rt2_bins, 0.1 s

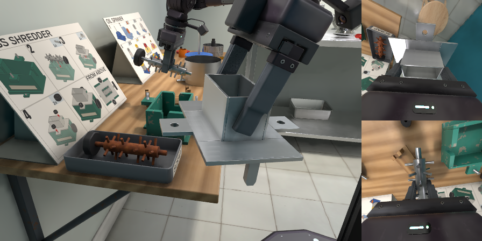R 508 -329 138, 21 -8 -97, 36 93 0, 25. L 448 232 234, 39 4 -92, -9 100 0, 86. Base. Camera 529 513 351, -7 -90 -43, -100 8 1

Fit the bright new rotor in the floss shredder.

0 127 139 130 134 128 102 222 128 128 128 128 128 128 84 128 128 128
